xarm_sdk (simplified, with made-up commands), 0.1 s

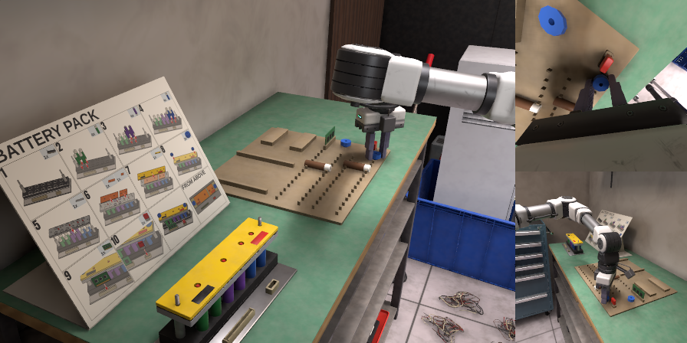R 589 -257 23, 0 -1 -100, -77 -64 0, 27. Base. Camera 445 924 557, 33 -83 -45, -93 -37 0
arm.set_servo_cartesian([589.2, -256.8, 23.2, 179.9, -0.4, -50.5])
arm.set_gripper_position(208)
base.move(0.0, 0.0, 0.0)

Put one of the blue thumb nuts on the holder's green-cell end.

arm.set_servo_cartesian([589.2, -256.8, 26.2, 179.9, -0.4, -50.5])
arm.set_gripper_position(134)
